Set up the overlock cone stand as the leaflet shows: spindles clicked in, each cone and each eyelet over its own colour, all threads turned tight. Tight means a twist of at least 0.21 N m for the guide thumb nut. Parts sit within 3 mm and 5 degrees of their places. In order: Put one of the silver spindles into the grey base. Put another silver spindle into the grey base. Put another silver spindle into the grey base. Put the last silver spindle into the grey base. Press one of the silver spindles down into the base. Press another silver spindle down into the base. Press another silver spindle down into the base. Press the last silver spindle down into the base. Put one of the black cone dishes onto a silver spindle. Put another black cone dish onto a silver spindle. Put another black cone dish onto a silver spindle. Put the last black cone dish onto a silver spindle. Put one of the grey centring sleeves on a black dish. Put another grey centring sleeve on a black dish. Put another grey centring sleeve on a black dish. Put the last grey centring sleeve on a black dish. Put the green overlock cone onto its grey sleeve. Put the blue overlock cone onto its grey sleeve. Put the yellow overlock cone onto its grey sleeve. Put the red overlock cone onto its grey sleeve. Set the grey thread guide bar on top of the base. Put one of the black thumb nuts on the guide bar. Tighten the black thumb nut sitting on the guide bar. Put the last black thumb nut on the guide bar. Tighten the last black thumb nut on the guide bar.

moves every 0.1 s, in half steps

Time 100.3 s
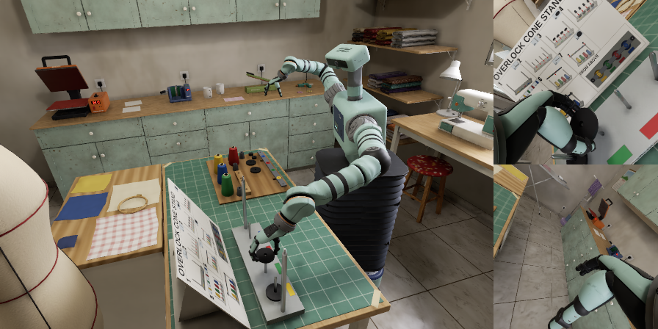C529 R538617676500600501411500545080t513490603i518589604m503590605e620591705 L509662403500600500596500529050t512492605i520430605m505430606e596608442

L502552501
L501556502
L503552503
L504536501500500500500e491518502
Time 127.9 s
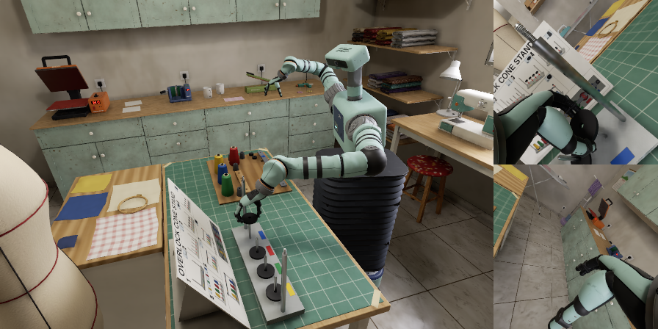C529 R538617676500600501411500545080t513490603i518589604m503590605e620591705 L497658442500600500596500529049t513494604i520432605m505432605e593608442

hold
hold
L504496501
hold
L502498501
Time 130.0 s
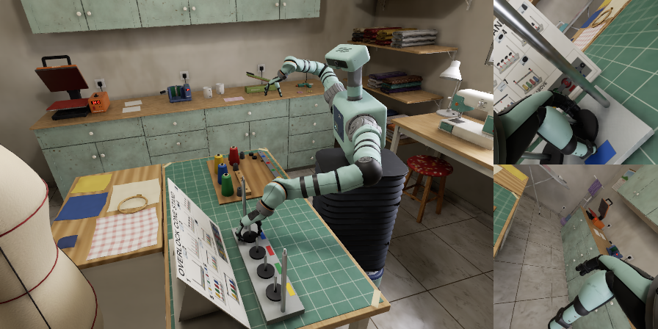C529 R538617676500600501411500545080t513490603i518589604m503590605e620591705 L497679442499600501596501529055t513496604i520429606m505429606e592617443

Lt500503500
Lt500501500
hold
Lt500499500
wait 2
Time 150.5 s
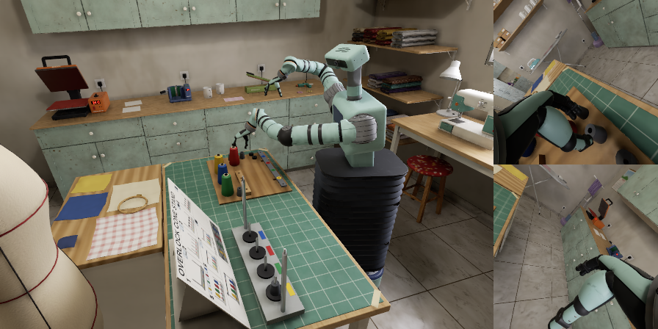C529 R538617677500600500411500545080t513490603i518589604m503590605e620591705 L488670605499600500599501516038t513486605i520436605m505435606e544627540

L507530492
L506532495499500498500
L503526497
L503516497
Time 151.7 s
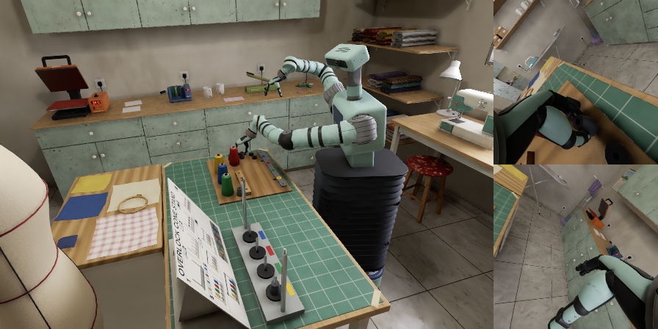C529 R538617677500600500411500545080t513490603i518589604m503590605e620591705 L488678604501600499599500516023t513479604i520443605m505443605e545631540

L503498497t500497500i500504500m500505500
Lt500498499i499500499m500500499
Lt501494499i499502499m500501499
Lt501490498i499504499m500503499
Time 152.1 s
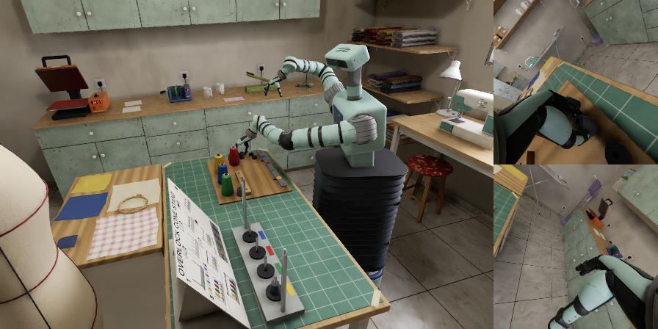C529 R538617677500600500411500545080t513490603i518589604m503590605e620591705 L488678604501600499599500516021t513478604i520443605m505445605e545631540

Li500505499m500504499
Lt501491498i499507499m500505499
Lt500494499i499506499m500503499
hold
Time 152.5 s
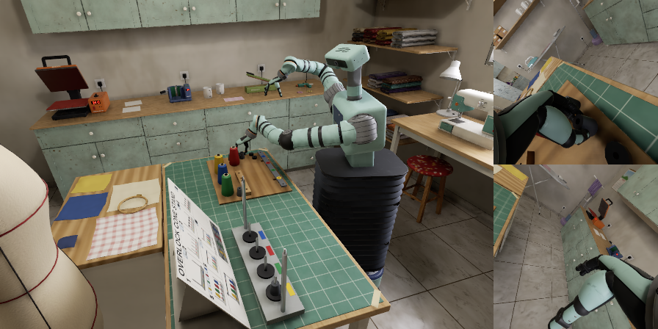C529 R538617677500600500411500545080t513490603i518589604m503590605e620591705 L488678604500600499599500516019t513477604i520444605m505446605e545631540

hold
L503476497501500502500t501493498i500504499m500502499
L504452493
L504428480
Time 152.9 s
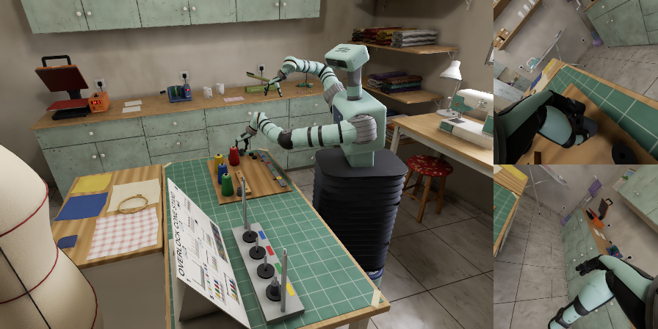C529 R538617677500600500411500545080t513490603i518589604m503590605e620591705 L488671603499600500599501516019t512477604i520444605m505446605e544630539

L507410464e479462465
L510410445t501492498i499505499e477462445
L511422428501498498500t501491498i499506499m500503499
L511434414t502490498m500504499
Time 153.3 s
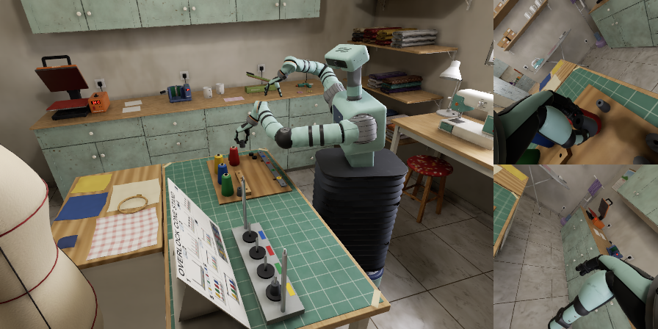C529 R538617677500600500411500545080t513490603i518589604m503590605e620591705 L490654591499600500599501517019t513477604i520444606m505446605e539623526

L514448404i499507498
L514460398498498499500i499508498m500505499
L515468396t501490497
L515476394499496498500
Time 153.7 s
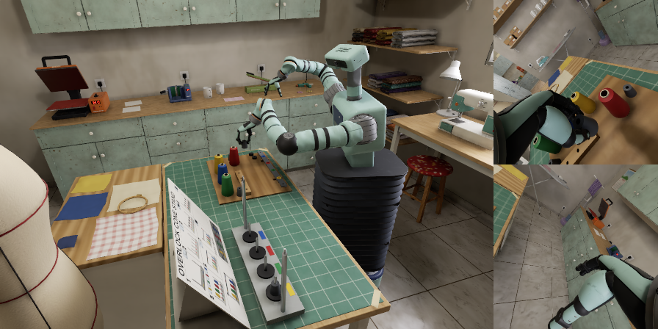C529 R538617677500600500411500545080t513490603i518589604m503590605e620591705 L494646569499600500598501518018t513477604i521445606m505447605e539620505

L516482392
L514486391
L514492391500498500500
L514494389500496500500e539508412
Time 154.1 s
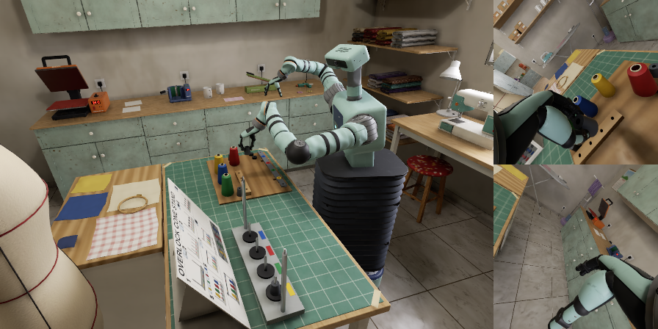C529 R538617677500600500411500545080t513490603i518589604m503590605e620591705 L497644545499600501598501520018t513477604i521445606m505447605e545619484

L514496389e546510416
L514500391499498498500e552508417
L516502392499498498500e557504421
L516502392498496499500e562502425
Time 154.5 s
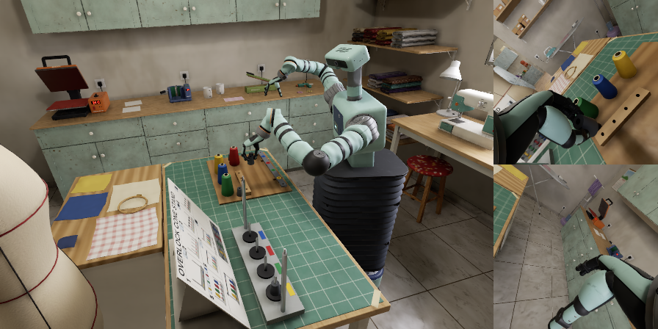C529 R538617677500600500411500545080t513490603i518589604m503590605e620591705 L501644522500600500598500521018t513477604i521445606m505447605e557620465

L513500393e566500432
L513500393500498500500
L513500393500498500500
L513500393498496499500
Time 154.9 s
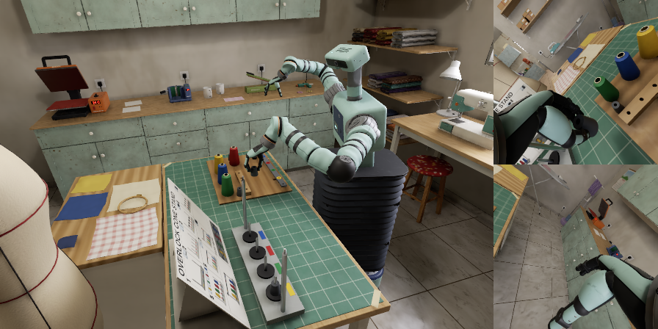C529 R538617677500600500411500545080t513490603i518589604m503590605e620591705 L504645498499600500597501523018t513477604i521445606m505447605e574619451

L513500393t502489497
L511500395500498500500e576478462
L511500395500498500500e569474473
L511502393500496500500e565468478
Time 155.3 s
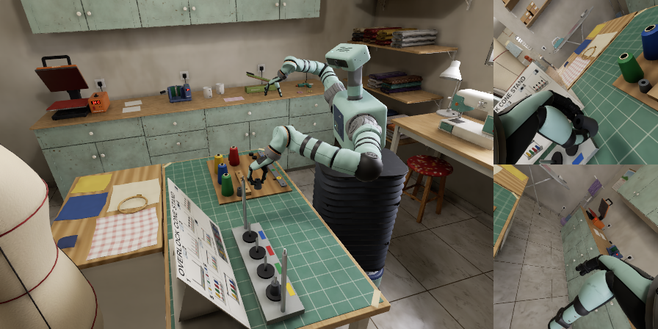C529 R538617677500600500411500545080t513490603i518589604m503590605e620590705 L507645475499600500597500525018t513477604i521445606m505447605e592613443

L511502393
L509502394498498499500
L506498395498498499500
L506500395
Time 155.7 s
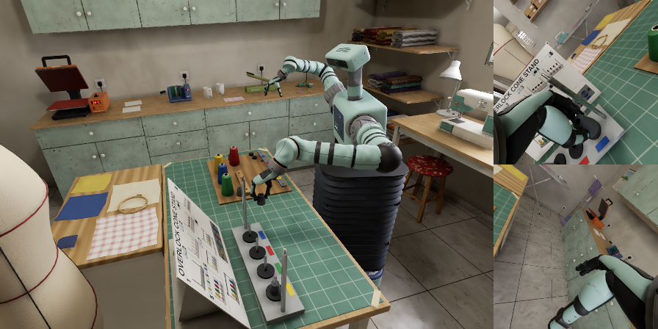C529 R538617677500600500411500545080t513490603i518589604m503590605e620591705 L508646454500600500597500526018t513477604i521445606m505447605e603604441

L506500395498498499500e518500497
L505500393498496499500e506522495
L501502394
L498504395499498502500
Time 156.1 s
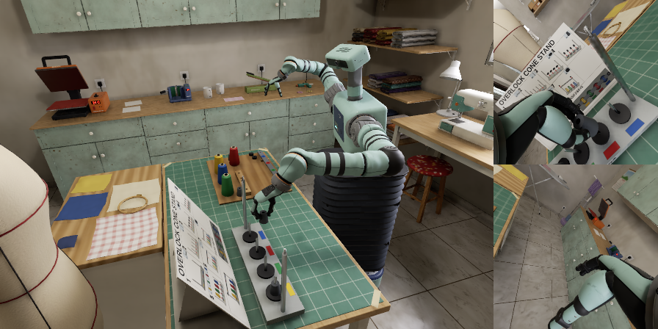C529 R538617676500600500411500545080t513490603i518589604m503590605e620591705 L509647427500600501596500528018t513477604i521445606m505447605e605607440

L498506397
L499514399498498499500
L498520410
L498526439
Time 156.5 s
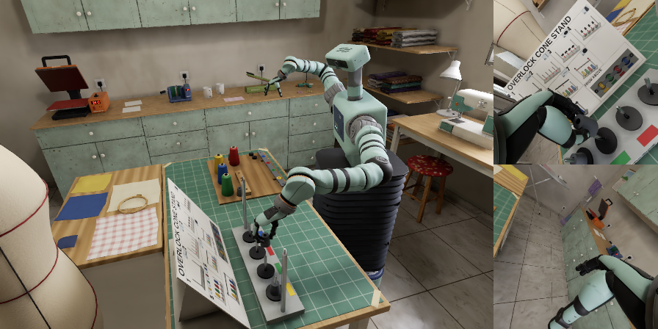C529 R538617676500600501411500545080t513490603i518589604m503590605e620591705 L509650406499600501596500529018t513477604i521445606m505447605e599616441

L499526468
L499514489
Lt502491498i498507498m500503498
Lt502493499i498506499m500502499
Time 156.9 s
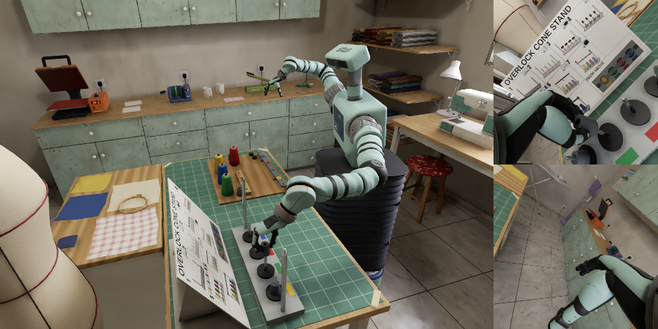C529 R538617676500600501411500545080t513490603i518589604m503590605e620591705 L509654403500600500596500529018t513477604i520445606m505447605e596619442

hold
Li499506498
Lt501492498
hold
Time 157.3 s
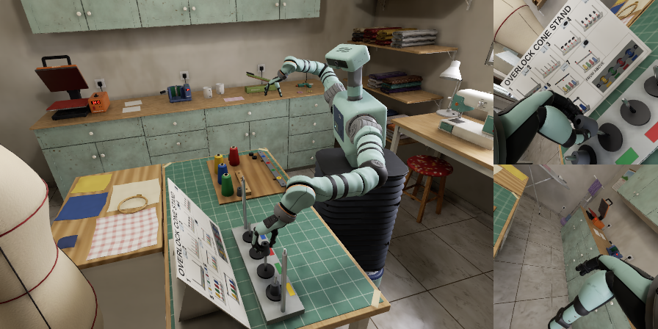C529 R538617676500600501411500545080t513490603i518589604m503590605e620591705 L509654403500600500596500529019t514478605i520445605m505447605e596619442

hold
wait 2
L503496503
L503496505
hold
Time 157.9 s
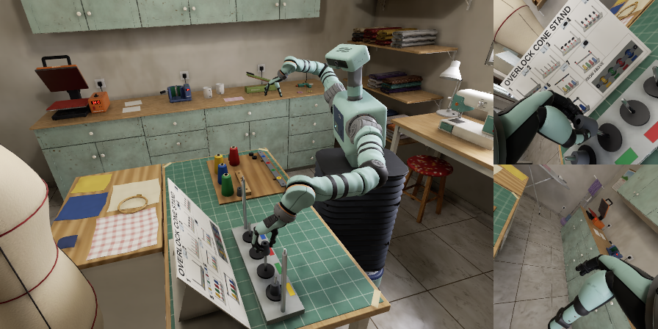C529 R538617676500600501411500545080t513490603i518589604m503590605e620591705 L509654403500600500596500529019t514478605i520445605m505447605e596619441

hold
L504504499500498500500
L505512497
L502518499
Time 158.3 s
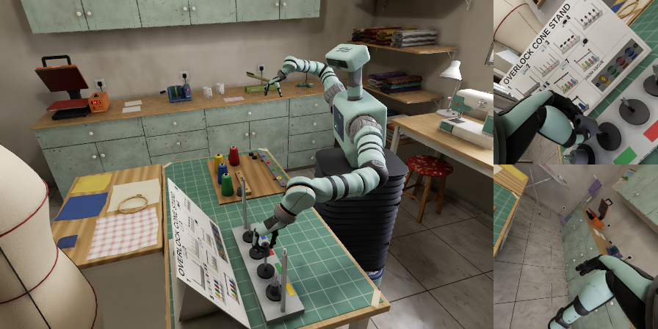C529 R538617676500600501411500545080t513490603i518589604m503590605e620591705 L509655403500600500596500529019t514478605i520445605m505447605e596620441

L502522501
L502534501
L502544501t500492498i499505499
L504548501
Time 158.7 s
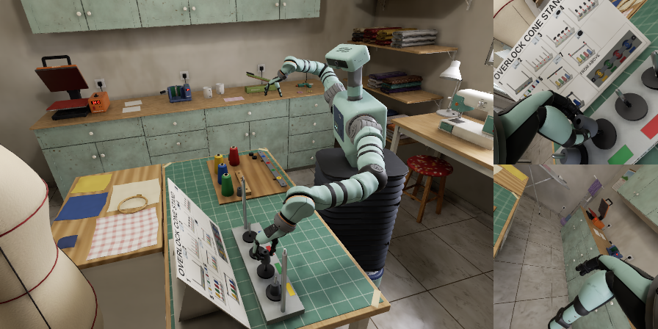C529 R538617676500600501411500545080t513490603i518589604m503590605e620591705 L509662403500600500596500529019t514478605i520445605m505447605e596624442

L503546503
L501532502500500500500
L501518502t500494499i500504499m500502499
L501506502t500498500i500501500m500501500
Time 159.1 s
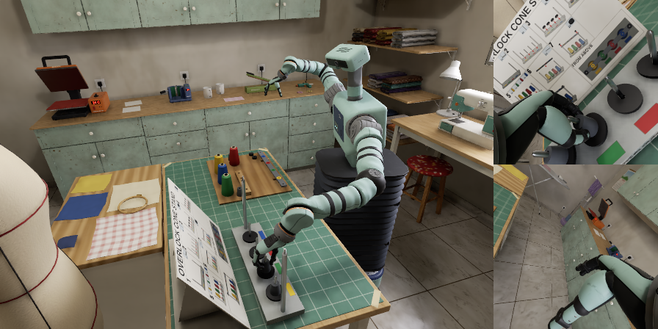C529 R538617676500600501411500545080t513490603i518589604m503590605e620591705 L509671403500600500596500529019t513477604i520444606m505447605e596628442

Lt500501500i500499500m500499500
Lt501501500i500498500
Lt501502500i500498500m500498500
Lt501502500i500497500m500497500
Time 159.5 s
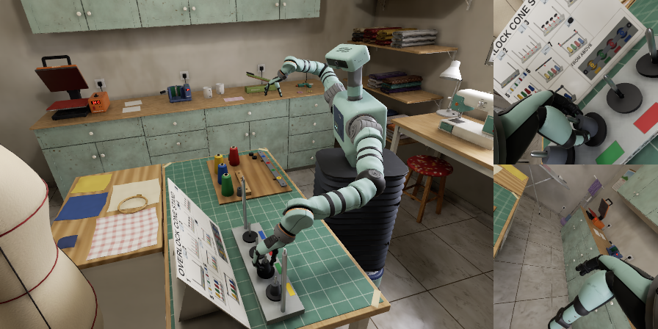C529 R538617676500600501411500545080t513490603i518589604m503590605e620591705 L509672403500600500596500529023t513479605i520442606m505445605e596628442

Lt500505500i500495500m500492500
Lt500506500i500494500m500492500
Lt500504500i500496500
Lt500502500
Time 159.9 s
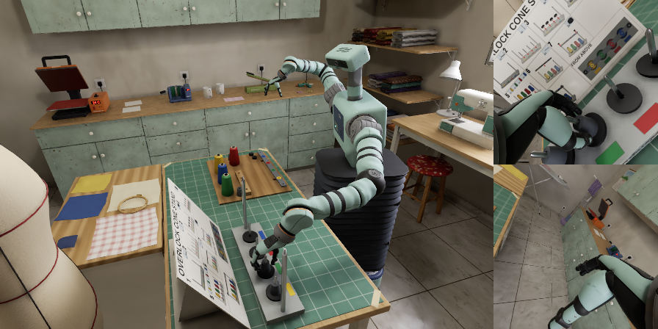C529 R538617676500600501411500545080t513490603i518589604m503590605e620591705 L509672403500600500596500529035t513484605i520437606m505437605e596628442

hold
hold
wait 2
L503474503
L504452507500502500500t500501500i500499500m500499500
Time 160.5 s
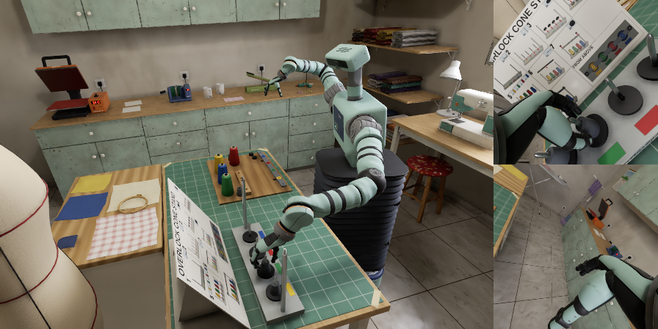C529 R538617676500600501411500545080t513490603i518589604m503590605e620591705 L509669403500600500596500529036t513485605i520436606m505436605e596627442

L508434523499508502500
L512426543499516502500
L515436569500522500500t500501500
L518456591501528498500
